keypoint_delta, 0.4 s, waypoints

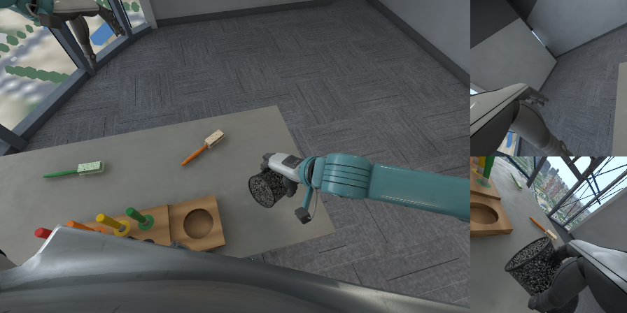R 112 514 226, 3 100 2, -62 0 79, 73, tips 16 4 125, 21 92 126, 4 92 125. L -315 308 496, 5 99 13, -34 14 -93, 96, tips 15 12 123, 21 -106 124, 4 -106 125. Base. Head 10 60. Camera 616, 0 86 51, 100 0 0

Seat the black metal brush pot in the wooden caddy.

R488474523436492466452492442t501515500i500491500m500495500 L501500502499500497497502498 B500500500
